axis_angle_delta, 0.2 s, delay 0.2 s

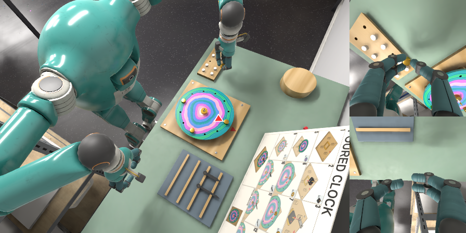R 383 -320 971, 1 1 -100, 0 -100 -1, 15, tips 0 -16 129, 12 15 130, -12 16 130. L 470 210 915, 0 1 -100, 66 -75 -1, 8, tips 0 14 145, 12 -11 146, -12 -11 146. Base. Camera 605 -329 1594, -27 33 -90, 88 46 -10

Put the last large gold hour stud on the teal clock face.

right position: 0.0 0.0 0.0; gripper: 1.5; thumb: 0.0 0.0 0.0; index: 0.0 0.0 0.0; middle: 0.0 0.0 0.0
left position: 1.6 -9.6 0.8; rotation: -0.01 0.00 -1.00 34.7; gripper: 0.0; thumb: 0.0 -0.7 -0.2; index: 0.0 0.6 -0.2; middle: 0.0 0.6 -0.2
